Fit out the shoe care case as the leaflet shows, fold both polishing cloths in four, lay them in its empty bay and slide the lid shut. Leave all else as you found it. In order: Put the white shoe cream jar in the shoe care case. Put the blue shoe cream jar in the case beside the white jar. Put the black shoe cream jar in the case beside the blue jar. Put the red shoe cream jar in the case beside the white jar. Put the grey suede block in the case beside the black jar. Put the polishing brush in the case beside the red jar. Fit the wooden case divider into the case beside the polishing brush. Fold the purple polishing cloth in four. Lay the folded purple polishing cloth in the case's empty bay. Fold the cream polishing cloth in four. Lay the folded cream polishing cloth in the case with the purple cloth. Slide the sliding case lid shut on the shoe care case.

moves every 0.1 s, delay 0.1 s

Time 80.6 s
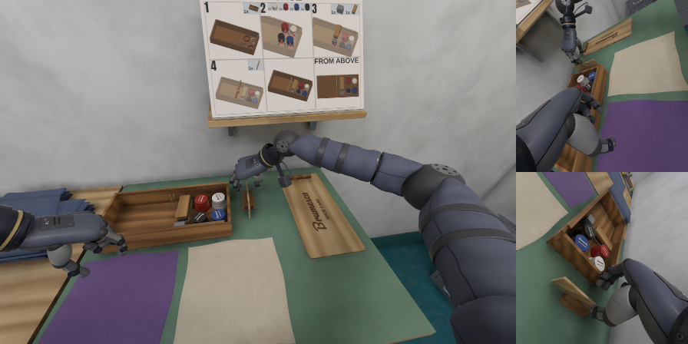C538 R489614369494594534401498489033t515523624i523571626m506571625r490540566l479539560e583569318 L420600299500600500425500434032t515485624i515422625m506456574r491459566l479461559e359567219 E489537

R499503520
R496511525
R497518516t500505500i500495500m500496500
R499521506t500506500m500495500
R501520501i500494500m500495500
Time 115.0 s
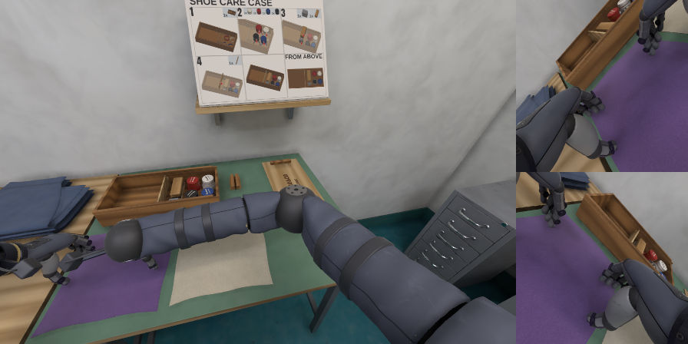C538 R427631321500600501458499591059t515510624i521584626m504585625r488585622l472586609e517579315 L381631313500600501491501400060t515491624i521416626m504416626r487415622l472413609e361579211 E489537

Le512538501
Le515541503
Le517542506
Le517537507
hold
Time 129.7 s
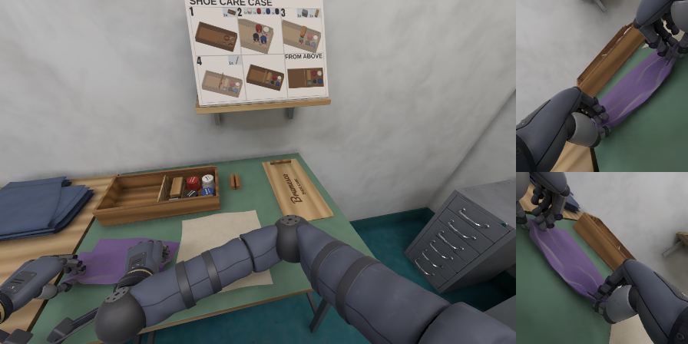C538 R429631313493593537458463583000t514531624i519546624m505546625r488547622l472549609e517595309 L385631305493593537489537408014t515467624i521438625m504439625r487438622l471435610e387616188 E489537

Lt500501500
L501499499t500504500i500496500m500496500r500495500l500495500
L502493495
L502486489
L503480488
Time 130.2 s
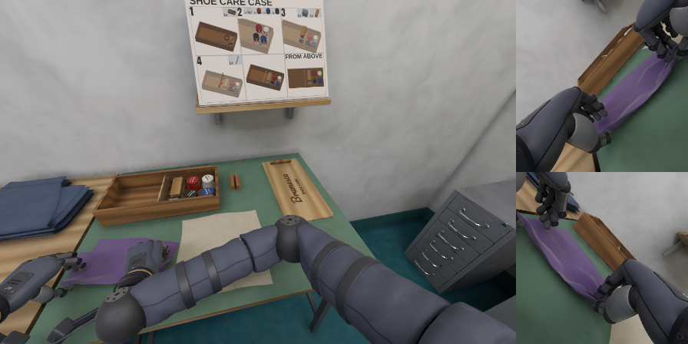C538 R429631313493593537458463583000t514531624i519546624m505546625r488547622l472549609e517595308 L386629304493592537489537408027t515474624i521432625m504432625r487432622l472430609e387615187 E489537

L502477493500500499500t500496500i500504500m500504500r500505500l501505500
L499483514502501498500r500506500
L495492537505502496500i500504500m500504500r500506500l500505500
L492499553506502494500t500497500i500504500m500505500r500504500l500504500
L492503558507501494500t500497500i500504500
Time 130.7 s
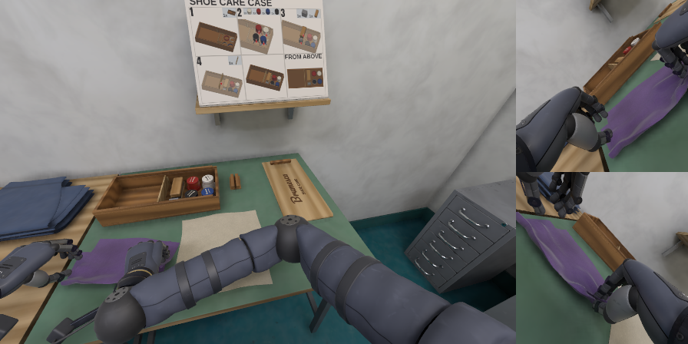C538 R429631313493593537458463583000t514531624i519546624m505546625r488547622l472549609e516595309 L385621311498591542489541410020t515470624i521436625m504436625r487437622l472435609e382613192 E489537

L493507555507501495500e495508545
L494511546506501496500t500497500e502511539
L496518532t500499500
L498523519502500499500t500496499i500502499m500501499
L500517508t500501500i500499500m500499500
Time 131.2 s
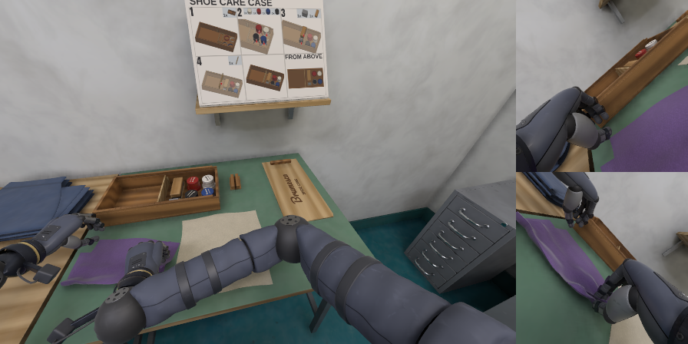C538 R429632313493593537458463583000t514531624i519546624m505546625r488547622l472549609e517595308 L382627335505587549491549413013t515467624i521439625m504440625r487439622l473437609e379616213 E489537

Lt500501500i500500501m500500501
Lt500501501i500499501
L500500500
hold
L500501500
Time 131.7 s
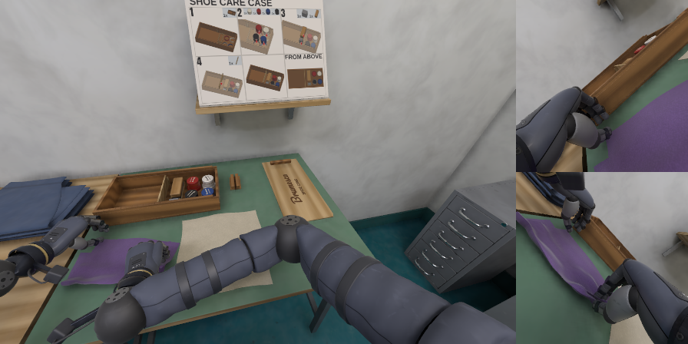C538 R429632313493593537458463583000t514531624i519546624m505546625r488547622l472549609e517595309 L382630336505587550491550414013t515467624i521439626m504440626r487439622l473437609e381618214 E489537

L500503499
L500505499500501500500
L500504499
hold
hold
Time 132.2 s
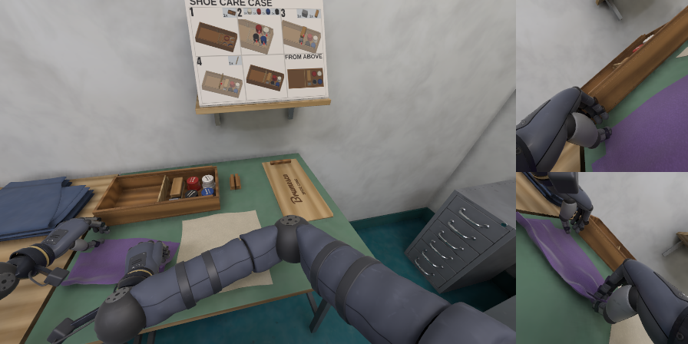C538 R429632313493593537458463583000t514531624i519546624m505546625r488547622l472549609e517595309 L382632336506587550490550414012t515466624i521439626m504440626r487439622l473437609e381618214 E489537

L500500500t500501500
L498501498
L497502496
L496502494
L495503493
L495504492
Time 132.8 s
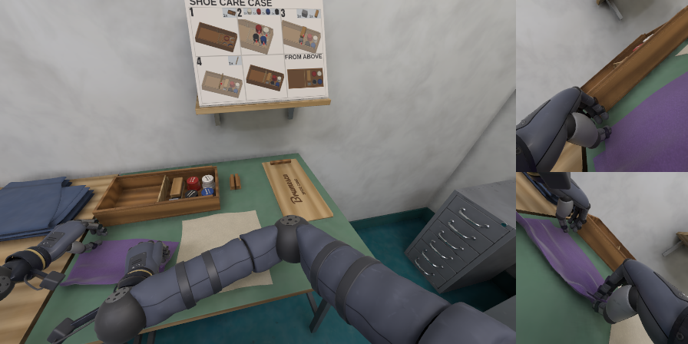C538 R429632313493593537458463583000t514531624i519546624m505546625r488547622l472549609e516595309 L380632334506587550490550414011t515465624i521439626m504440626r487439622l473437609e380617212 E489537

L495504492t499504501
L495505492
L495505493t499507502
R500500500 Lt498509502
Lt498511503
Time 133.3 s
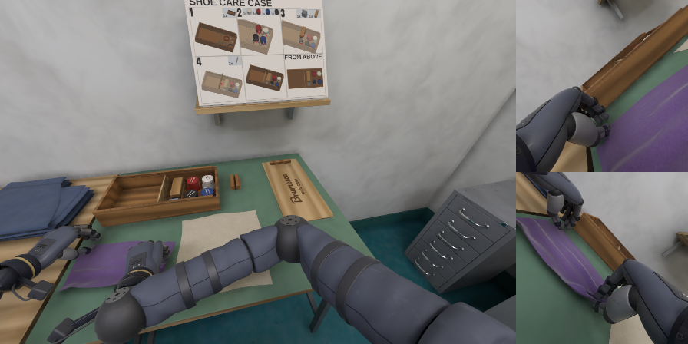C538 R428632313493593537458463583000t514531624i519546624m505546625r488547622l472549609e516596309 L378633330506586550490550414007t516461623i521439626m504440626r487439622l473437609e379616208 E489537

Lt498512503
Lt498514503
L499504499t498514503
L497503496t498515503
L496502493t497515503
L495502491t497515502
L495502491t498515502
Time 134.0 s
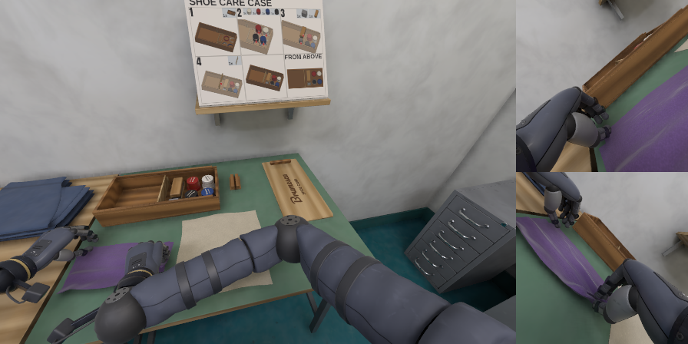C538 R429632313493593537458463583000t514531624i519546624m505546625r488547622l472549609e516595309 L377632329506586550490550414010t515465624i521439626m504440626r487439622l473437609e379615206 E489537

Rt502511497i502498499m499501499r500504500l499504500 L496497494
Rt501504499i502511502m499511500r499513501l499510500 L499492498t499516501i500496500m500496500r500496500l500496500
Rt501499501i502516502m499516501r500515500l500515500 L500493500
Rt500496501i501516501m500515500 Lt499507500
Rm500509500r500507499l500508500 Lt501494500
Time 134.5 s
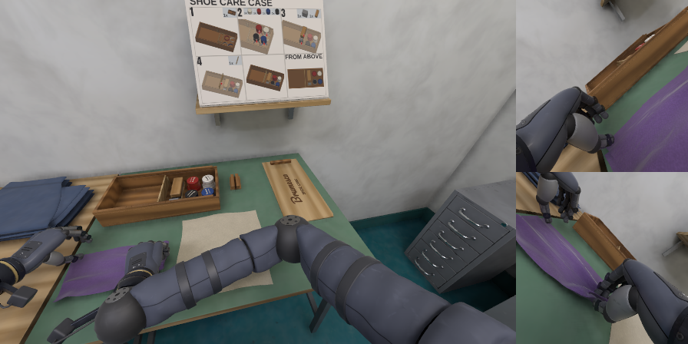C538 R429632313493593537458463583007t515534623i521555625m504556625r487558622l471558609e517595309 L375630326506587549490550414030t514481626i521437626m504437626r487436622l473434609e378613204 E489537

R500499499t500498500m500503500r500503500l501504500 L501498500t501494499i500495500m500495500r500495500l500495500
R501493494t500496500i500505499m500504500r500506500l501506500e498505496 L501490500500502500500t501503499i500487500m500487500r500487500l500487500
R502485488t500496500i500504500e497509494 L503482500499504501500t501513499i500481500m500481500r500487500l500483500
R503477485m500503500 L508485498497510503500r500488500
R506473488t500496500i500503500m500504500r500503500l500504500 L513494497495516505500m500492499r500491499l501494500
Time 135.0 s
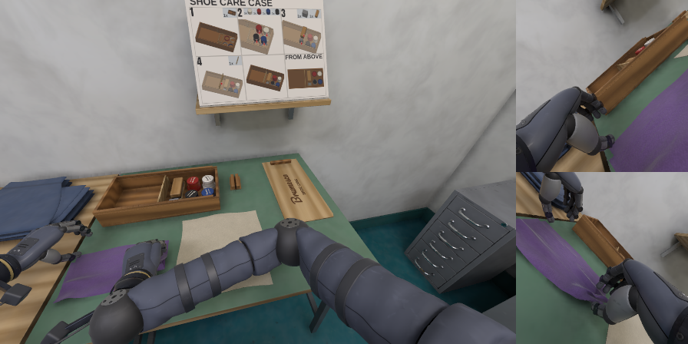C538 R429629311493593537458463583025t515527624i521567625m504567625r487568622l473569610e516597307 L376626326507587549488549414045t515483625i521423626m504424626r487424622l472421610e376611205 E489537

R523480501496500499500t500489500i500511500m500511500r500511500l500511500 L516499497494520506500l500496500
R543493515492501498500t500484500i500516500m500516500r500515500l500516500e539499519 L517500497494522507500r500497500l500498500
R556501525491501498500e555491526 L518499497493523507500
R559503527491501498500r500507500e562490523 L519498497493523507500
R559505528490500498500e568496515 L518499496493522506500
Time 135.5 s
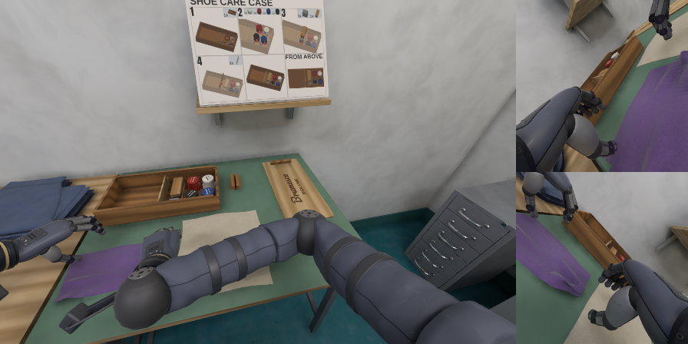C538 R445621313495596529458471586056t515512624i521583626m504583625r487582622l473586610e529595314 L384624324512593536453537420061t515491624i521416626m504416625r487415622l473413609e370603211 E489537

R558506527490500498500e569500507 L518500496493522506500
R558505528490501498500e569499501 L519499496493523507500
R559505528490501498500e568495496 L519499497493523507500
R559506527490500498500e567496489 L519499497493522506500
R555507525491500498500e560498484 L519499496493522506500
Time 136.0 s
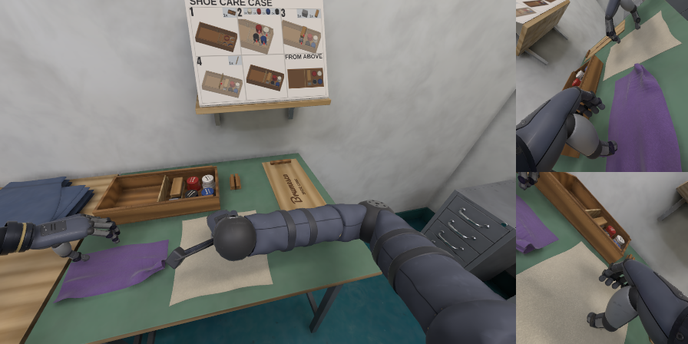C538 R476624327498599511458489590060t515509624i521584625m504584625r487585622l473587610e566593317 L394624321511598519420520444061t515491624i521416626m504416625r487415622l473413609e368600225 E489537

R540513519493500499500 L519499496494522507500
R524519512496500499500 L519500496494522507500
R510515505 L517500497493521506500
R503506501 L514502498494518505500
R500500500 L510510498496512503500
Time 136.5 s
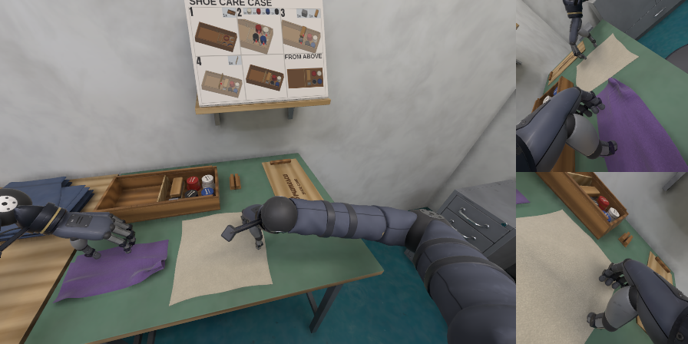C538 R494631335500600501458499591060t515509624i521584625m504584625r487585622l473587610e586594310 L404624319504600504402504479061t515491624i521416626m504416625r487415622l473413609e371600241 E489537

L506517498498506502500
L502513499
L501505500500501500500
hold
hold
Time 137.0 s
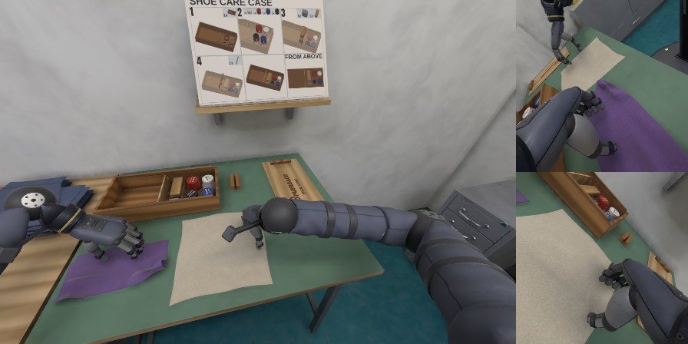C538 R495631335500600501458499591060t515509624i521584625m504584625r487585622l473587609e586594310 L407629318500600500400500491061t515491624i521416626m504416625r487415622l473413609e374602245 E489537

L499500496500496500500
L498502492500493500500
L498503492501492500500
L499504494501492500500
hold
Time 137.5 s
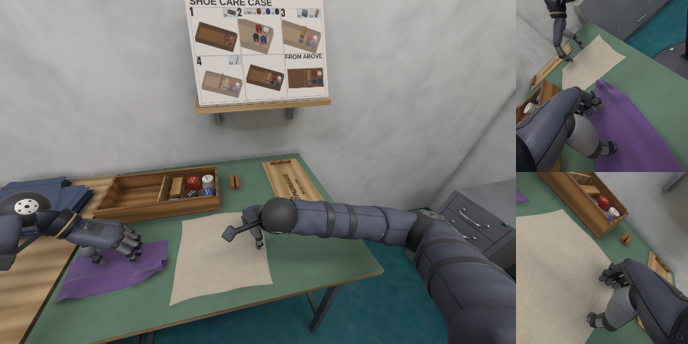C538 R495631335500600501458499591060t515509624i521584625m504584625r487585622l473587610e586594311 L406630316500600500401500484061t515491624i521416626m504416625r487415622l473413609e372602240 E489537

L500501500500498500500
hold
hold
L501501499
L501504499
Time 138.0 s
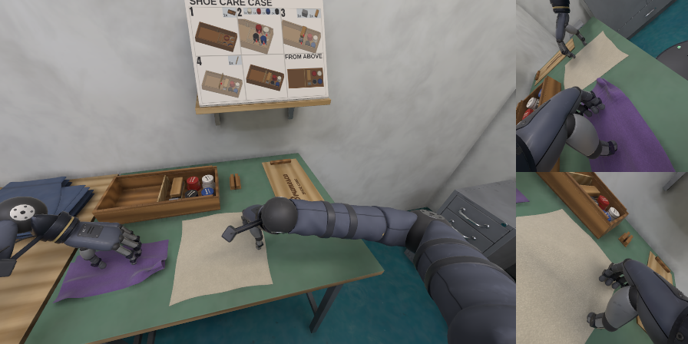C538 R495631335500600501458499591060t515509624i521584625m504584625r487585622l473587609e586594310 L406631315500600500402500479061t515491624i521416626m504416625r487415622l473413609e371602238 E489537

L501507500500500499500
hold
L500501500
L500500500
L500502500t500495500i500503500m500504500r500504500l500504500
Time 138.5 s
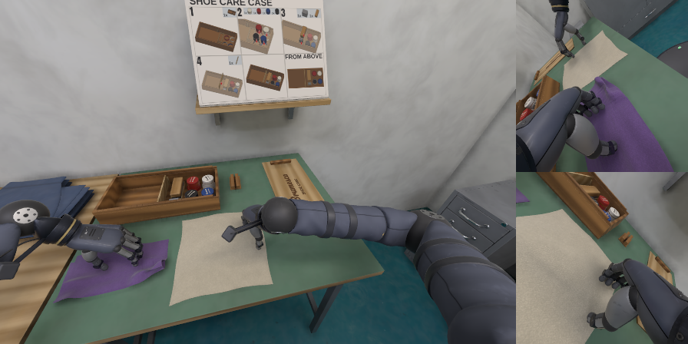C538 R495631335500600501458499591060t515509624i521584625m504584625r487585622l473587610e586594310 L406633315501600500402501479061t515491624i521416626m504416625r487415622l473413609e372602238 E489537

Li500504500m500505500r500505500
Lt500495500i500504500m500505500r500505500l500504500
L500501500t500496500i500505500m500505500r500505500l500504500
L500502499t500496500i500505500m500505500r500505500l500504500
L500503499t500496500i500505500m500505500r500505500l500504500
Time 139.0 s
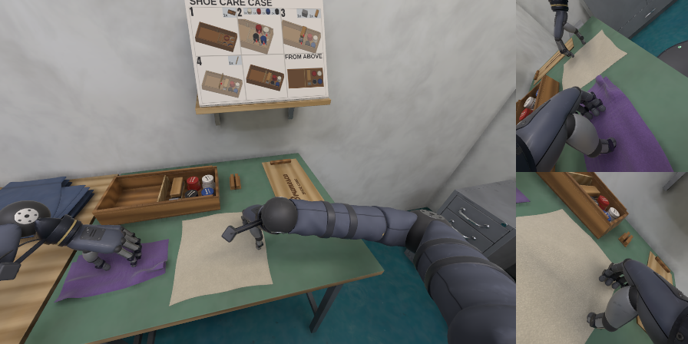C538 R495631335500600501458499591060t515509624i521584625m504584625r487585622l473587609e586594311 L406633315501600500402501479050t515486624i521421626m504422625r487422622l473420609e372603238 E489537

L500504500t500496500i500506500m500505500r500506500l500504500
L500504500499500500500t500495500i500506500m500505500r500506500l500504500
Li500506500m500505500r500506500l500504500
L500505500t500495500i500507500m500505500r500506500l500504500
Lt500495500i500507500m500505500r500506500l500504500
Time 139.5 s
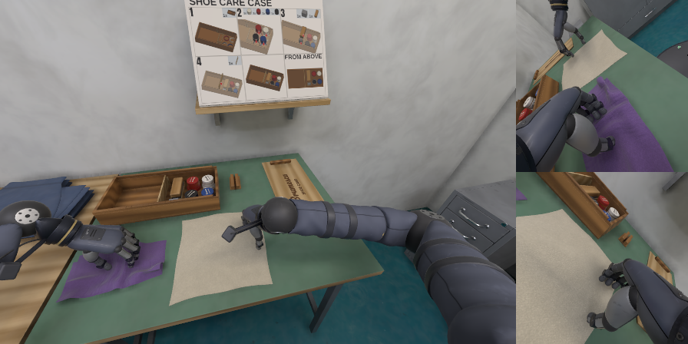C538 R494631335500600501458499591060t515509624i521584625m504584625r487585622l473587609e586594311 L406633315501600500402501479039t515483625i521428626m504430625r487431622l472426609e372603238 E489537

Lt501494500i500507500m500505500r500506500l500505500
Lt501494500i500507499m500505500r500506500l500505500
Lt501494500i500507499m500505500r500506500l500505500
Lt500493500i500507500m500505500r500506500l500506500
L500504500t500493500m500505500r500506500l500506500
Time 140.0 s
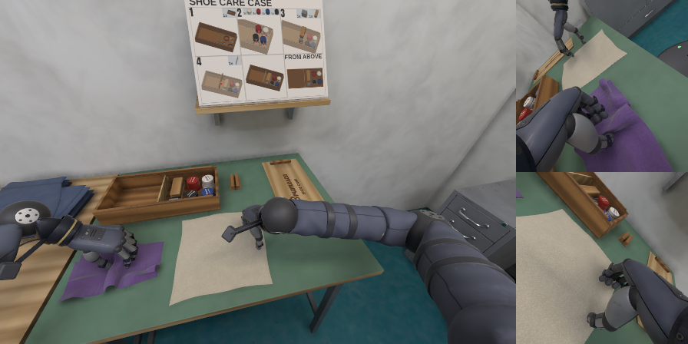C538 R494631335500600501458499591060t515509624i521584625m504584625r487585622l473587609e586594311 L406633315501600500402501479026t515479625i521438625m504438625r487440622l472433609e372603238 E489537

Lt500492500i500505500m500505500r500506500l500506500
Lt501492499i500507499m500505500r500506499l500506500
Lt501492499m500505500r500506499l500506500
L500505500t501492499i500506499m500505500r500506500l500506500
Lt500498500i500505500m500505500l501506500
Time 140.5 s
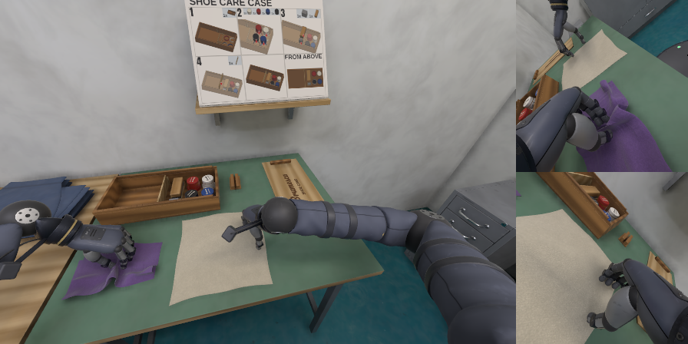C538 R494631335500600501458499591060t515509624i521584625m504584625r487585622l473587609e586594311 L406633315501600500402501479011t515471625i521446625m504446625r487450621l472443610e372603238 E489537

Li500504500m500505500l501506500
Li500505499m500505500l501505500
Lt501492498i500503499m500501499
Lt501484496i499505498m500502498
Lt502478494i499508497m500503498
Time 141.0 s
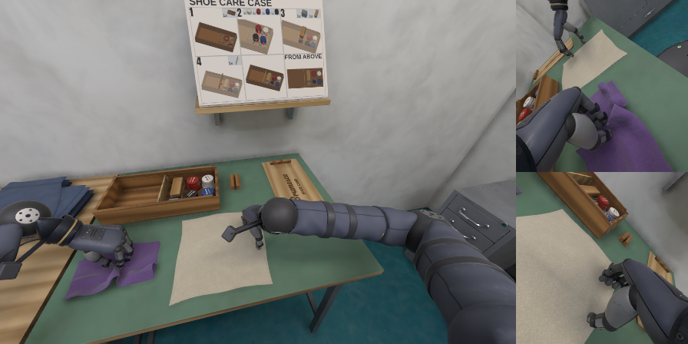C538 R494631335500600501458499591060t515509624i521584625m504584625r487585622l473587609e586594311 L406633315501600500402501479005t515470625i521451625m504451625r487453622l473451610e372603238 E489537

Lt502479494
Li499509496
Lt502480494i499510496m501505498
L500505500
hold
Lt502479494
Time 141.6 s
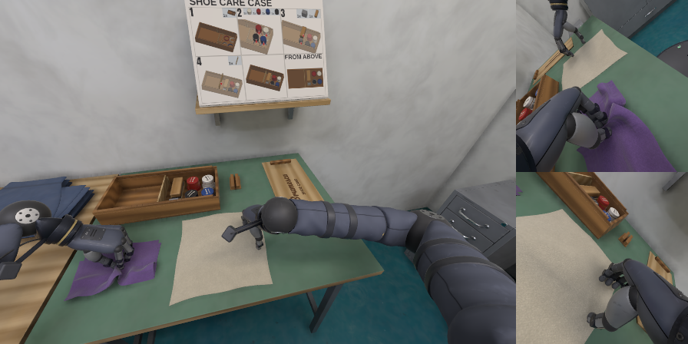C538 R494631335500600501458499591060t515509624i521584625m504584625r487585622l473587610e586594311 L406633315501600500402501479002t515468625i521451625m504451625r487453622l473451610e372603238 E489537

Lt502479493m500506498
hold
Lt502479493i499511495m500506497
hold
Lt502478493m501506497
hold
L500499500500500500500
L500487500
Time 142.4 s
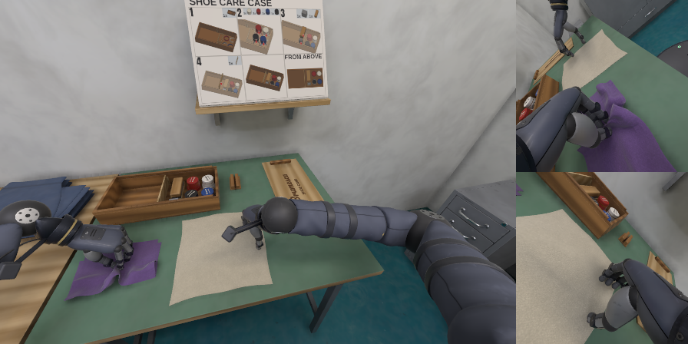C538 R494631335500600501458499591060t515509624i521584625m504584625r487585622l473587610e586594311 L406633316501600500402501479002t515467625i523451625m504451626r487453622l473451610e372603238 E489537

L500470500
L500452499
L500441499
L499442504500494499500
L498452509499487499500
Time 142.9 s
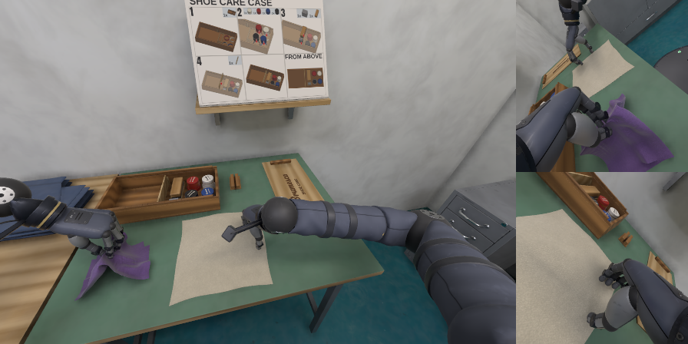C538 R495631335500600501458499591060t515509624i521584625m504584625r487585622l473587609e586594311 L406615315501600500402501479002t516467625i523451625m505451626r487452622l473451610e370597242 E489537

L497470513499481500500
L497487515500477500500
L497496516500475500500
L496498516500474500500
L496497517500474500500
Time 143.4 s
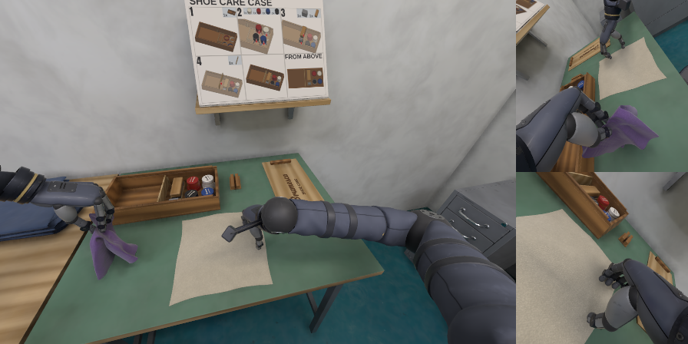C538 R495631335500600501458499591060t515509624i521584625m504584625r487585622l473587610e586594311 L405601322501600500416501446002t515467625i523451625m505451626r487452622l473451610e369592245 E489537

L496498517500475500500
L497497517500475501500
L497498516500475501500
L497497516501474500500
L497497516501474500500
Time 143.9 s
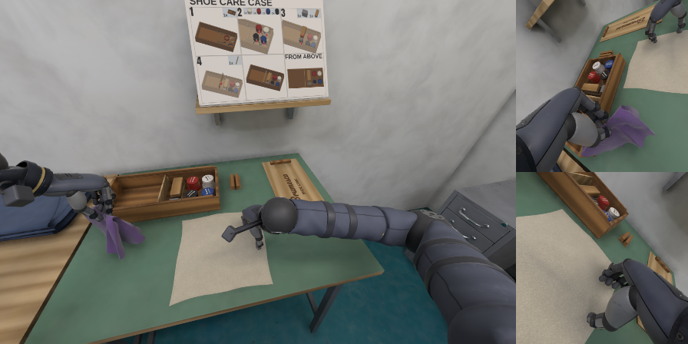C538 R495631335500600501458499591060t515509624i521584625m504584625r487585622l473587609e586594310 L403599331500600499449500414002t514467625i523451625m505451626r487452622l473451610e369591246 E489537

L496497517500475500500
L496498517500475500500
L496498517500475500500
L497498517500475500500
L495501523499478500500
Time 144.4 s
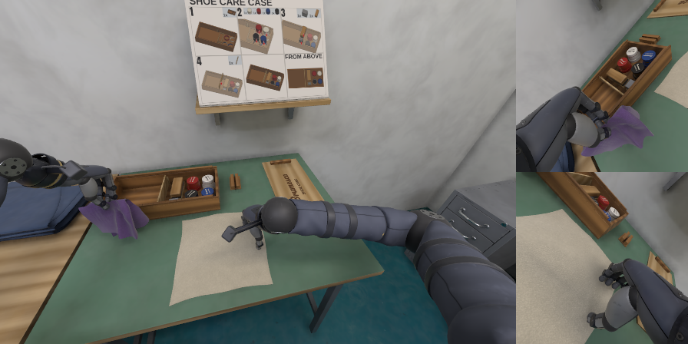C538 R495631335500600501458499591060t515509624i521584625m504584625r487585622l473587609e586594310 L401598340501600500493500400001t514467625i523451625m505450626r487452622l473451610e372591252 E489537

L494506532498483500500
L493511539497490500500
L492515542497496500500
L492519539498499500500
L493522535498500500500
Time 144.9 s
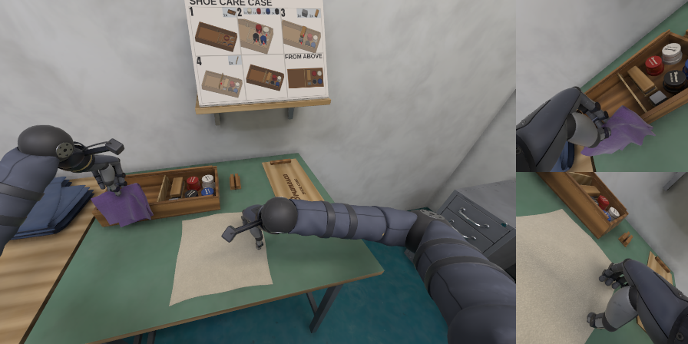C538 R495631335500600501458499591060t515509624i521584625m504584625r487585622l473587609e586594310 L397602357502600496520495402001t513467625i523451625m505450626r487452622l473451610e380590267 E489537

L494524530498501500500
L495525526498501500500
L495527523498500500500
L496527521498500500500
L496527520498500500500
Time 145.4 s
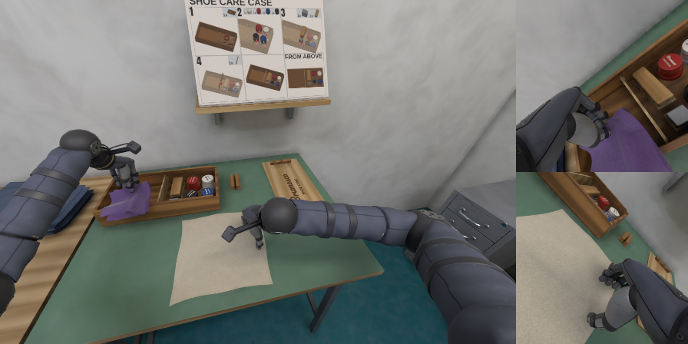C538 R495631335500600501458499591060t515509624i521584625m504584625r487585622l473587609e586594310 L394615372502600491520491402001t513467625i523451625m505450626r487452622l473451610e389589277 E489537

L496525519498500500500
L498517513
hold
hold
hold
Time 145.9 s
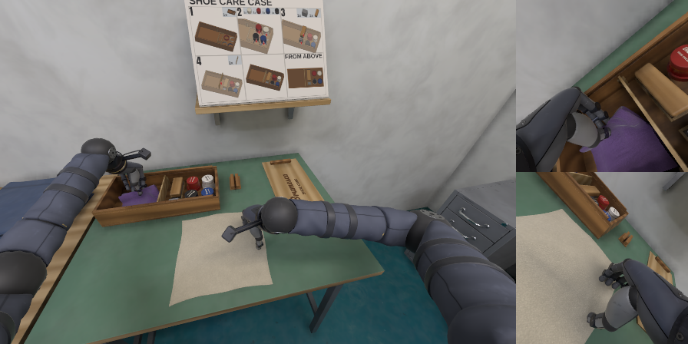C538 R494631335500600501458499591060t515509624i521584625m504584625r487585622l473587610e586594310 L393625380503599488519487403001t513467625i523451625m505450626r487452622l473451610e396588283 E489537

L500500500
hold
L500500500t503483494i497506497m500503497r500498500l499497500
Lt502493498i498496500m499494499r500491500l499492500
Lt502502499i499489500m500489500r500487500l499486501
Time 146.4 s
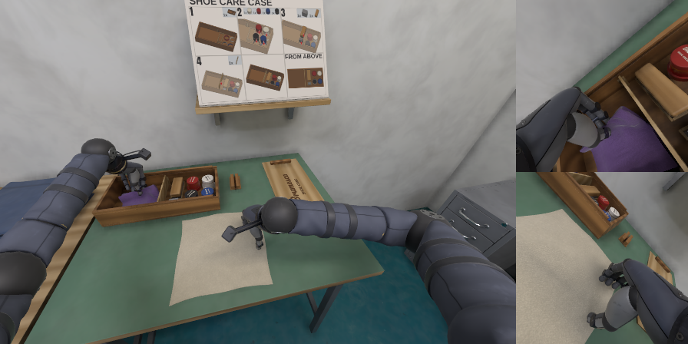C538 R495631335500600501458499591060t515509624i521584625m504584625r487585622l473587609e586594310 L393625380502599488519488403002t513467625i523451625m504450626r487451622l473451610e396589283 E489537

Lt502505500i499483502m500489500r501490499l500486500
Lt501507501i499487500m500490500r501493499l501491499
Lt500504500i499495499m500495499r500495499l501495499
Lt500501500i500501499m500498500r500496500
Lt500501500i501500500m500499500r500497500l500498500
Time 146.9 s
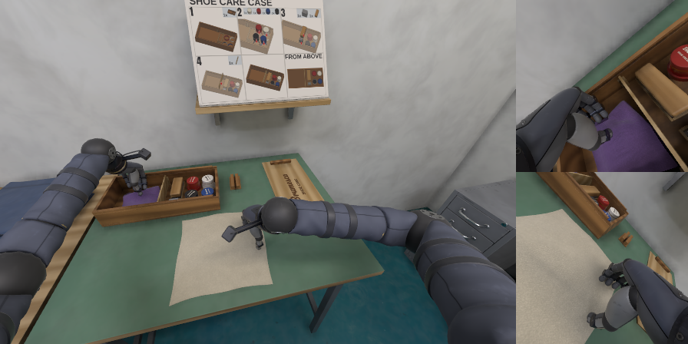C538 R495631335500600501458499591060t515509624i521584625m504584625r487585622l473587610e586594310 L393625380502599488519488403021t515471625i521434625m504435625r488437621l473434609e396589283 E489537

L499494503t500504500i500497500m500496500r500495500l500496500
L499486507l500496500
L499479510
L498477510t500502500i500498500m500498500r500498500l500498500
L503476504500501500500t500510500i500490500m500491500r500490500l500490500
